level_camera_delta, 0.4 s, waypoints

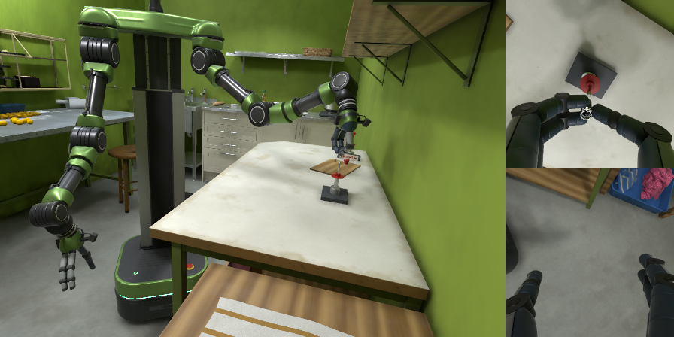R -525 651 785, 27 94 -22, 6 -24 -97, 126, tips 0 -75 146, 12 74 147, -12 74 147. L 321 226 947, -1 100 3, 11 3 -99, 2, tips 0 10 130, 12 -9 131, -12 -8 131. Base. Camera 1236, 2 30 95, 100 -7 0

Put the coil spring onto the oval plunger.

R500500500500500500500 L501506498501501499498t500498499i500501499m500502499 B500500500
